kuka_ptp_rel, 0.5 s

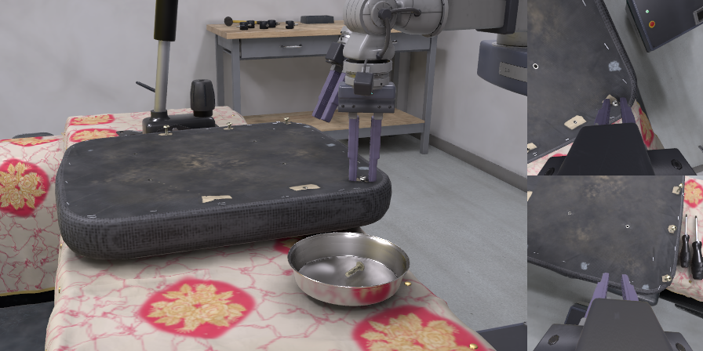R joints -12 21 25 0 -62 0, 596 -54 112, 46 10 -88, 21 -98 0, 22. L joints 5 95 95 0 -90 -119, 638 227 84, 0 0 -100, -92 39 0, 18. Torso joints 693. Camera 1019 1029 378, -25 -91 -32, -96 27 -1

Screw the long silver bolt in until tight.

L: PTP_REL {A1 0.02, A2 0.0, A3 0.0, A4 0.06, A5 -0.08, A6 59.69}
